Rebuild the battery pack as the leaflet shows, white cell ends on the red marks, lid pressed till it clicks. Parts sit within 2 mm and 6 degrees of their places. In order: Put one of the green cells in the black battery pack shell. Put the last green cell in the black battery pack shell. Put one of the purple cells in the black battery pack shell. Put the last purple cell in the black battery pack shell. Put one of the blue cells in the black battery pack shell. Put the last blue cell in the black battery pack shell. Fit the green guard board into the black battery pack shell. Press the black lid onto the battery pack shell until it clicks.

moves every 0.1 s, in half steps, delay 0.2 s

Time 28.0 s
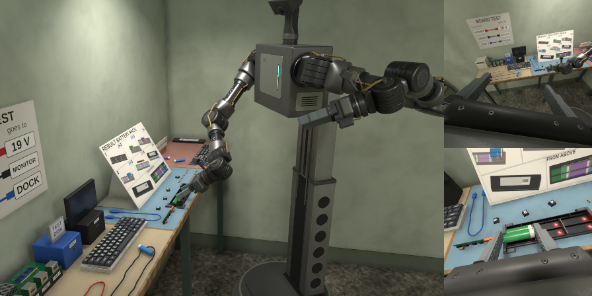C518 R456664591420558515519500598064e492600653 L555558481411540522536532588110e661546511

R500514502
hold
R500500502
hold
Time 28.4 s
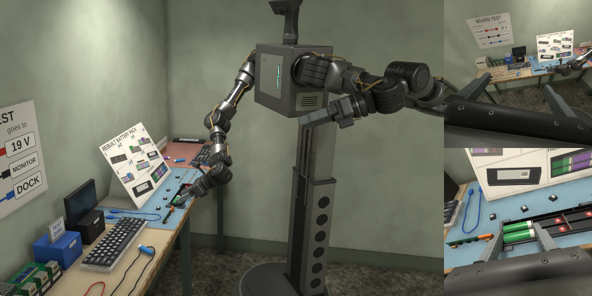C518 R456668591420557515518500598064e495601652 L555558480411540522536532588110e661546511

R500500500500500500510
R500500500500500500509
hold
hold
R500496502
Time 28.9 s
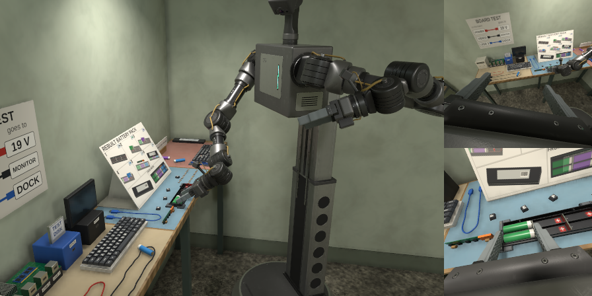C518 R455668591420558515518500598072e495602652 L555558480411540522536532588110e661546511

R496474510
R492454518
R494464514
hold
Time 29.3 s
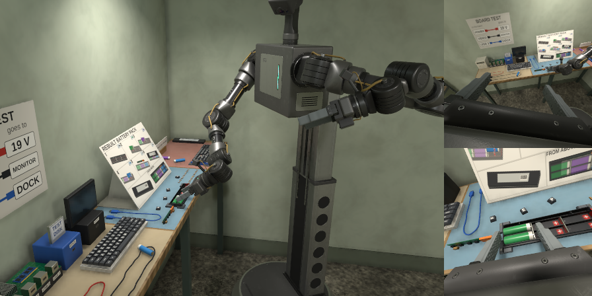C518 R455664593420558515518500598073e493601654 L555558480411540522536532588110e661546511

R498498504500500500467e504504498
R483492538
R466484585500498500500
R450486617
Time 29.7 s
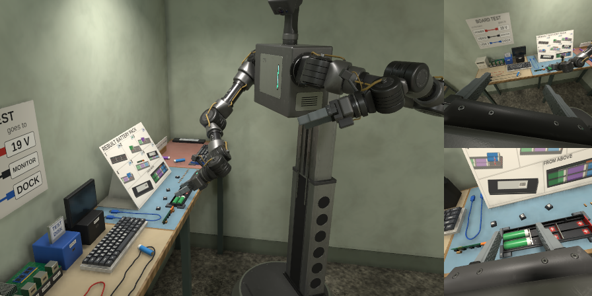C518 R454661595420558515518500598072e490600656 L555558480411540522536532588110e661546511

R448496627500498500500
R453500631500498498500
R464500627
R476500628
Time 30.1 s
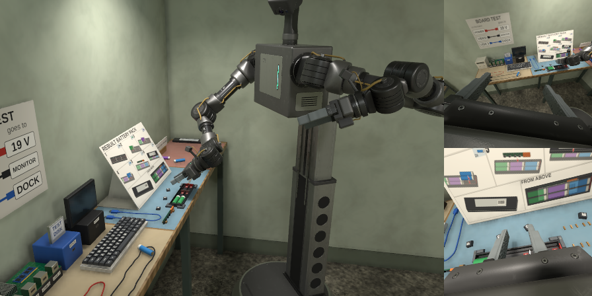C518 R445659619420558513516500599040e478596677 L554558481411540522536532588110e661546511

R484500628500498500500
R489500634
R493500634500498498500
R495500636
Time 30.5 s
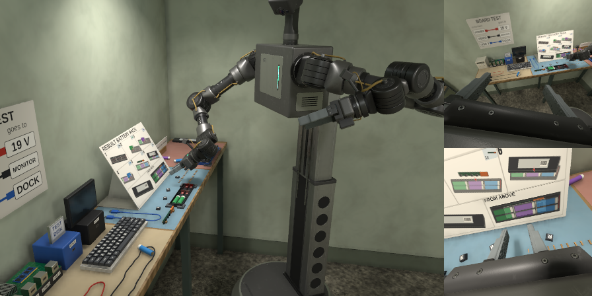C518 R440659647420559512515500599040e470588702 L555558480411540522536532588110e661546511

R497500630500498498500
R496500608
R494500582e495462534
R491502564502500498500e509488536
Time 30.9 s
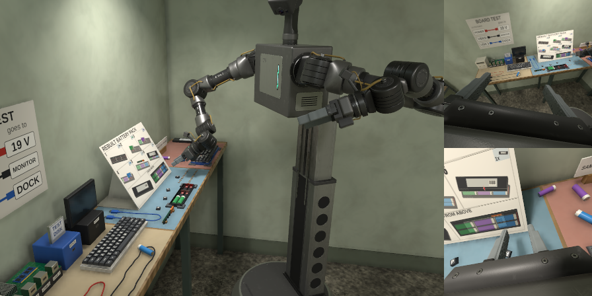C518 R439659672420559510513501599040e465574719 L555558481411540522536532588110e661546511

R491502560e523510548
R484500578500498500500e544512585
R470500605e570504625
R454500621500496500500e587490636
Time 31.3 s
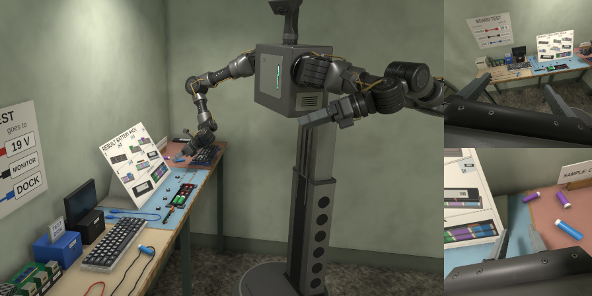C518 R437659689421561510513500599040e467569727 L555558480411540522536532588110e661546511

R446500625e584478618
R448502613500496498500e560472581
R456506593
R469514565
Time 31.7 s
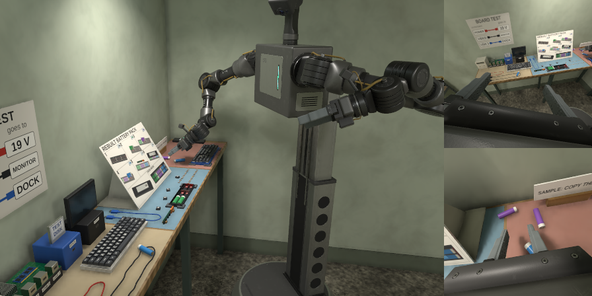C518 R429659711421561509511500599040e483568753 L555558481411540522536532588110e661546511

R483520536
R492518516
hold
hold
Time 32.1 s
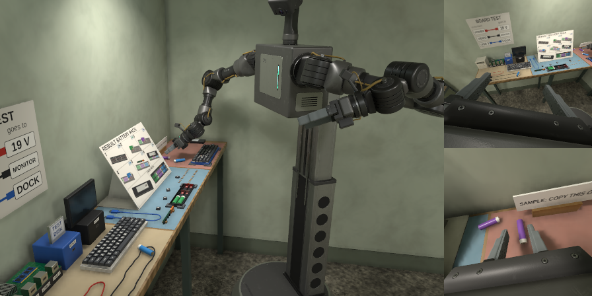C518 R422662726422561508510500599040e487566759 L555558480411540522536532588110e661546511

hold
R500500500
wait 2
R492512500
R486524502
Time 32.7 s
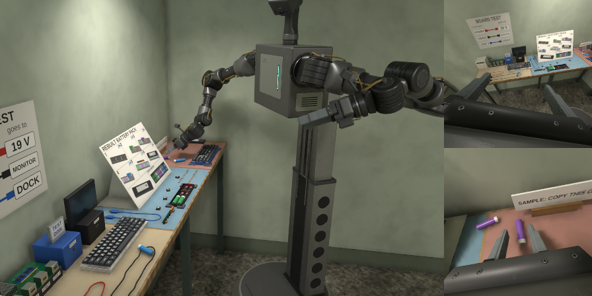C518 R421663727422562508510500599040e487566759 L555558480411540522536532588110e661546511

R482530502
R480530502
R484524502
R488516502
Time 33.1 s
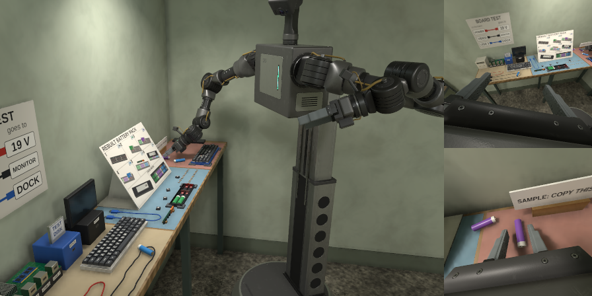C518 R418668727422561508510500599040e486569756 L555558481411540522536532588110e661546511

R494508502
hold
R502500500
R502500500500498500460
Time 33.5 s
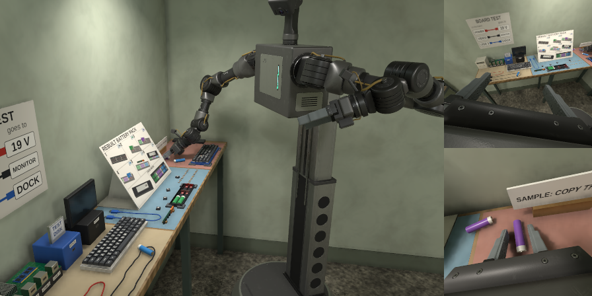C518 R416671728422561508510500599040e485572753 L555558481411540522536532588110e661546511

hold
R500500502500500500500
hold
hold
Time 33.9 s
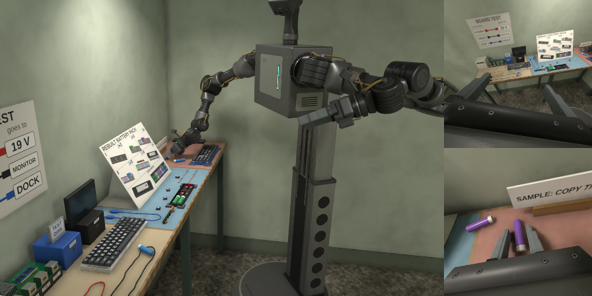C518 R416671728421561507509500600033e485572753 L555558481411540522536532588110e661546511

hold
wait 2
R502472496500498500500
R510448488500494500500
R535440461500482500500
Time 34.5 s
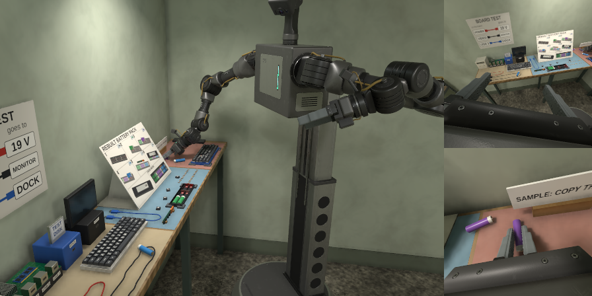C518 R416671728422562508509500600017e485572753 L555558481411540522536532588110e661546511

R563450431500470500500
R580468410498460500500
R588488400498454500500
R592500396498452502500e520526504
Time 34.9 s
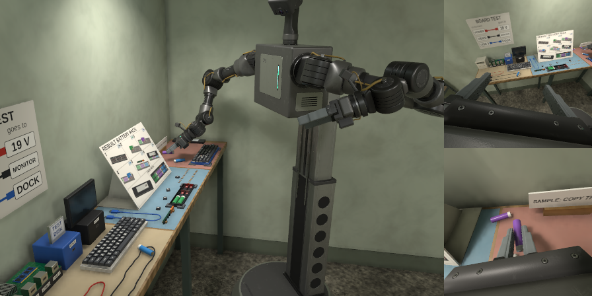C518 R426659717422562496494499600017e488565760 L555558481411540522536532588110e661546511

R590502394498452502500e522534500
R584502388500452500500
R570500381500450500500
R547500369498450500500
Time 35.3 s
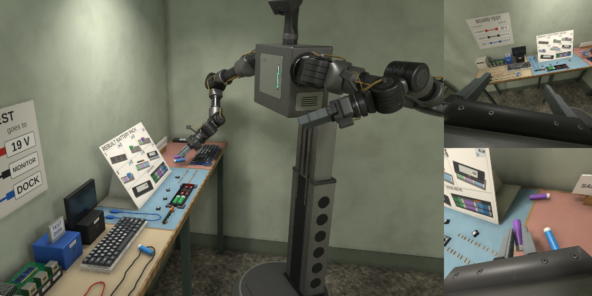C518 R445659695428562469460500592017e492569761 L554558481411540522536532588110e661546511

R527500363498452500500e455514451
R513500362500452500500e443508437
R505500364500452500500e441502431
R505500364500452498500e440500423
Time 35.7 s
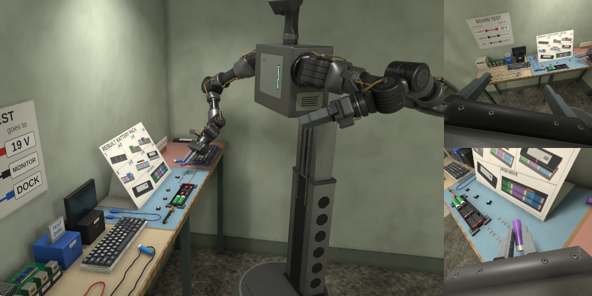C518 R454659668443561445431500572017e487573754 L555558481411540522536532588110e661546511

R505500366500454498500e440498415
R503498368500456500500e442496407
R504500376500458500500e448496403
R504506394502464500500
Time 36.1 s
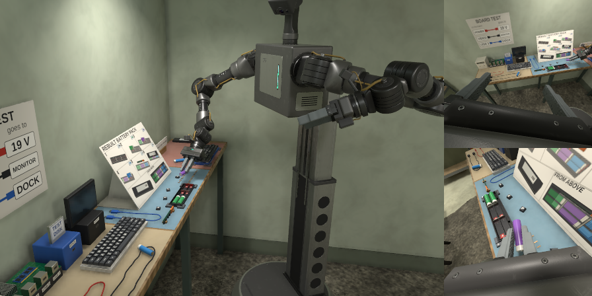C518 R455659642462561431412500548017e474574737 L555558481411540522536532588110e661546511

R502514414502470500500
R503520446500482500500
R501522474500492500500
R502514494500496500500
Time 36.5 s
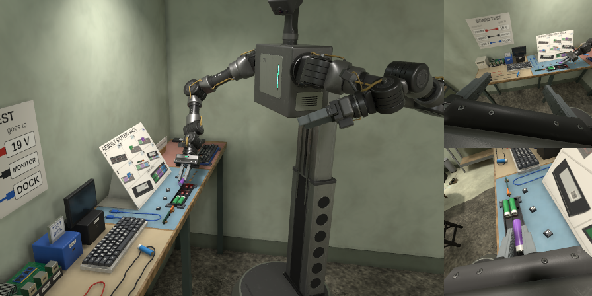C518 R455661617484562423402500521017e466574718 L555558480411540522536532588110e661546511

R500504500
hold
hold
hold
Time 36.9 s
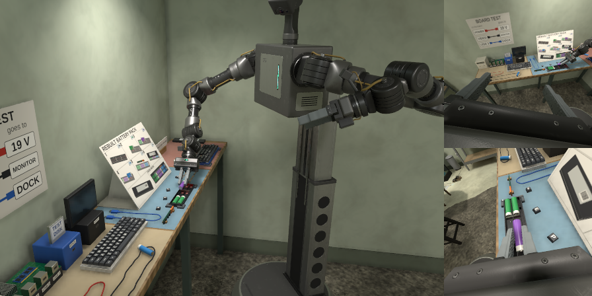C518 R456664615486562423402500518017e465576714 L555558481411540522536532588110e661546511

hold
hold
R498502480508500498500
R495504460516500498500
R493510460516500498500
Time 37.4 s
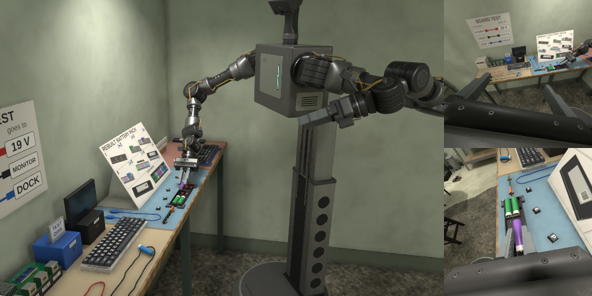C518 R456664615486562423402500518017e465576714 L555558481411540522536532588110e661546511

R496518478510500498500
R498518490
R500514498
R498508498
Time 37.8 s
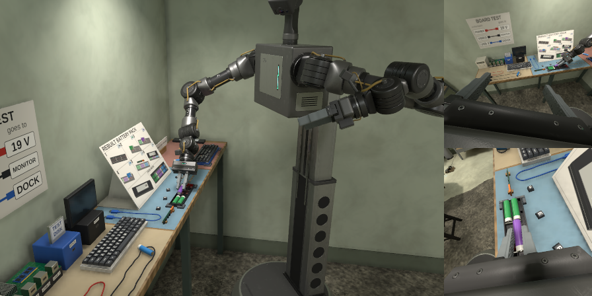C518 R455666608487569429402500518017e463575705 L555558480411540522536532588110e661546511

R498504492
R500502490490500502500
R502502496482500504500
R500498498484500502500
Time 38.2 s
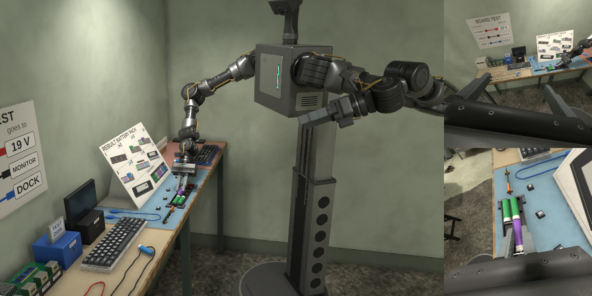C518 R454668607487569428402500518017e464577702 L555558481411540522536532588110e661546511

hold
hold
R500500498
R500500498500500502512
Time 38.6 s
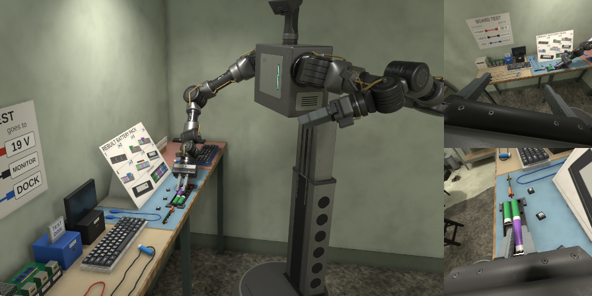C518 R454668607486562423402500518017e466581705 L555558481411540522536532588110e661546511

hold
hold
hold
R500498502
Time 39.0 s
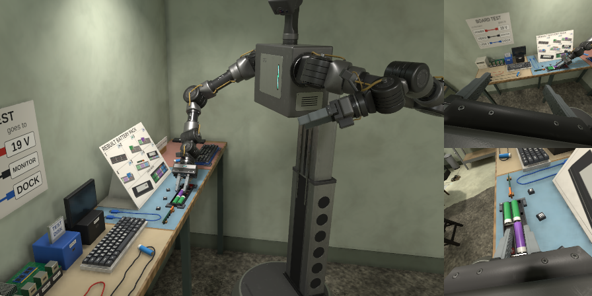C518 R454668607486562423402499518029e466581705 L555558481411540522536532588110e661546511

R500474510500504500500
R498452524500508500540
R499452564500516500540e495464568
R500466604500524498536
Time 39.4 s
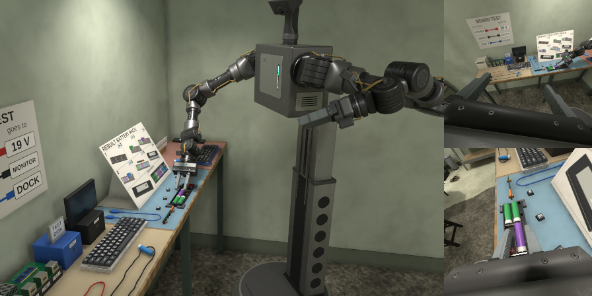C518 R454666607485562423402499519029e465579706 L555558480411540522536532588110e661546511

R498482628498532500500
R499494636498534500500
R499500638500534500500e550494603
R499500638500534500500e552490595
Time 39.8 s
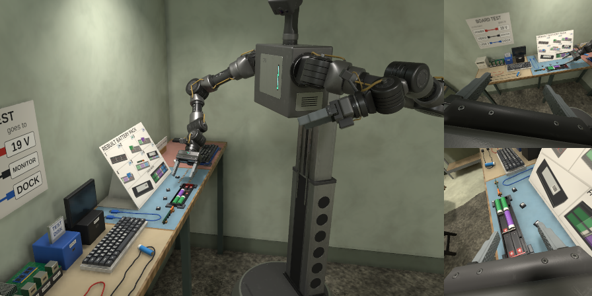C518 R454659626472562427406500535079e468574725 L555558480411540522536532588110e661546511

R499502636500534500500e558490589
R499502636500536500500e560488583
R493502638498536502500e557484573
R483502636498536500500
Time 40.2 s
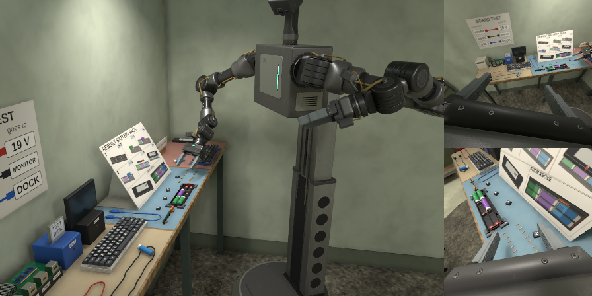C518 R454658659453562438420500560079e479572746 L555558480411540522536532588110e661546511

R450502623500540500500
R416500600500540502500
R391502576500538500500
R375500558500536500500e476490484
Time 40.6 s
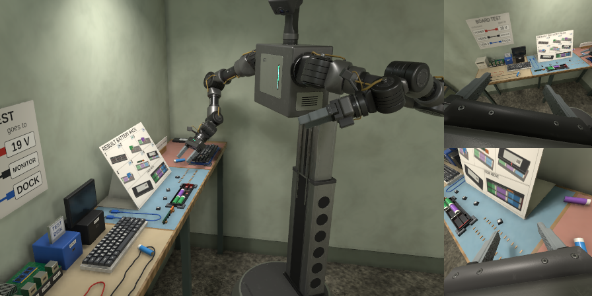C518 R446659687437562453440500580079e490568760 L555558481411540522536532588110e661546511

R373500548502536500500e468494475
R377500546502534500500e467498471
R393502542500530500500e469502469
R415504534500524500500
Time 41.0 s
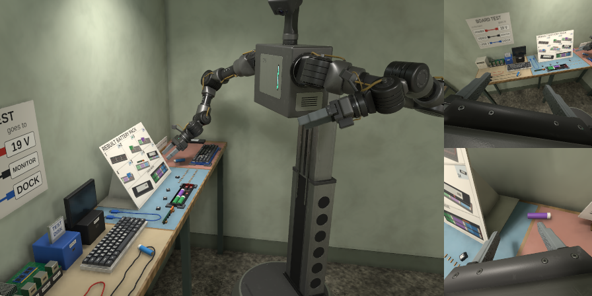C518 R424659698428562468460500592079e486566758 L555558480411540522536532588110e661546511

R442512523502518500500
R466516513502510500500
R486512504
hold
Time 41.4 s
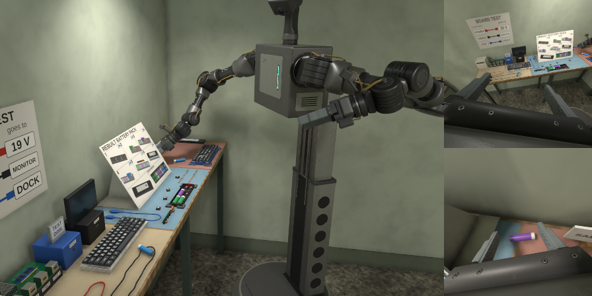C518 R405660706423562482478500597079e481567751 L555558481411540522536532588110e661546511

hold
hold
hold
hold
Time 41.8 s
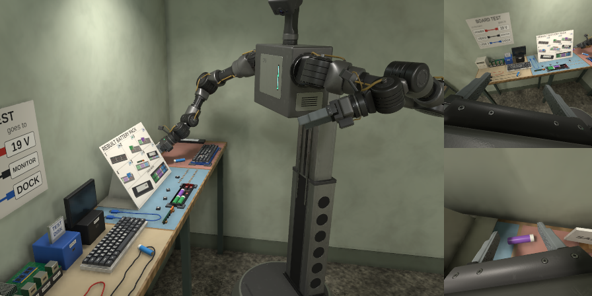C518 R403662706423562484479500598079e480568750 L555558481411540522536532588110e661546511

hold
R500518500500504500500
R500534500500508500500
R500536498500508500500
R500526500500506500500
R500514500
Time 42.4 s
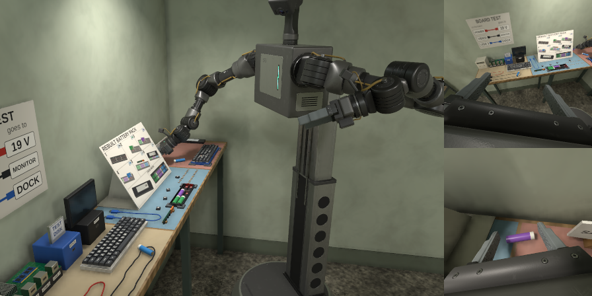C518 R403666706422562486482500598079e480571748 L555558481411540522536532588110e661546511

R500502500500502500500
hold
hold
hold
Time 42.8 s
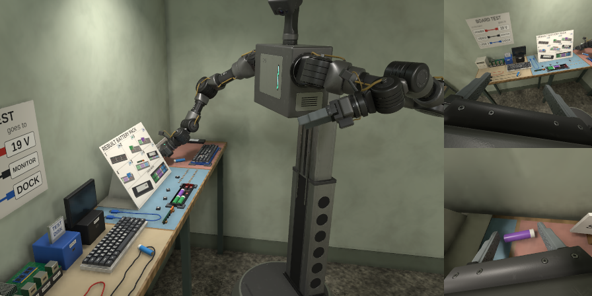C518 R403669706422562488485500599079e480574746 L555558481411540522536532588110e661546511

R500500500500500500476
hold
hold
hold
hold
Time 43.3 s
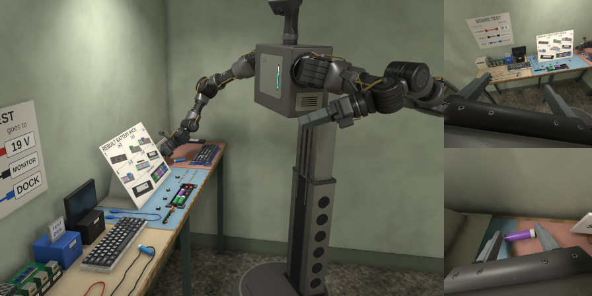C518 R403669706422562488485500599065e480574746 L555558481411540522536532588110e661546511

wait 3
R506476498500500498500
R518454494500502494500
R550450481502504484500
R587462466503506472500
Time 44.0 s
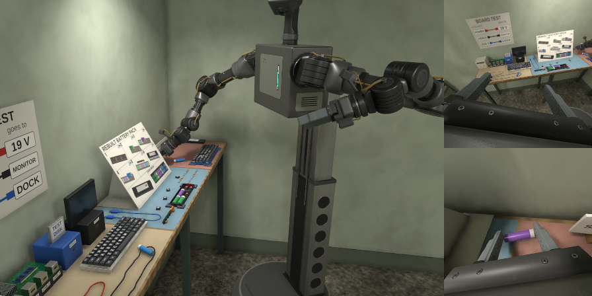C518 R404667706423562488485500599064e480573747 L554558481411540522536532588110e661546511

R611478458505508466500e498462518
R619492454505508464500e490476500
R619500452503510470500e488494490
R617502452502510478500e488510480
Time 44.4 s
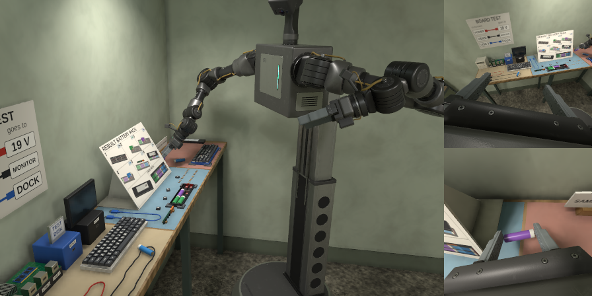C518 R420659700434575493489500599064e481563753 L555558481411540522536532588110e661546511

R609502442502510486500
R595502428502510492500
R568504411502510496500
R538502395500510498500e449566357
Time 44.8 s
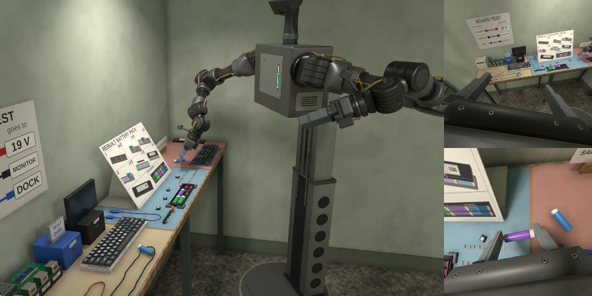C518 R447659687447585498497500600064e478565749 L555558481411540522536532588110e661546511

R520502384500510496500e438542319
R510502378502510496500e434506295
R506500376502510500500e448476285
R506500378502510504500e468462293
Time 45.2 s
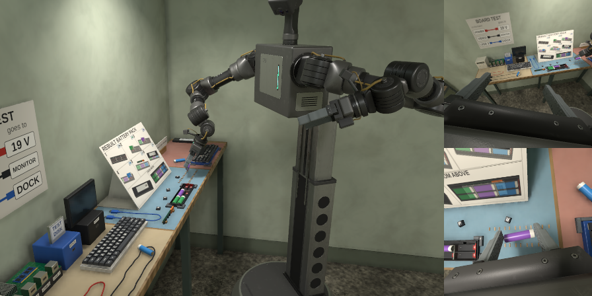C518 R455659668449586500502501600064e468576722 L555558481411540522536532588110e661546511

R508498376502510508500e492456294
R508498376502510512500e520462300
R508498378504510518500e546468305
R508500384504510520500e569480325
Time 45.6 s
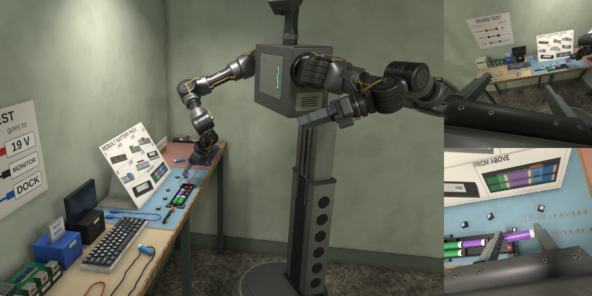C518 R456659638446584505510500599064e460570679 L555558481411540522536532588110e661546511

R508500396502508520500e575494359
R508504416502506518500e574510397
R505510444502504514500e557518437
R503514468e537518467
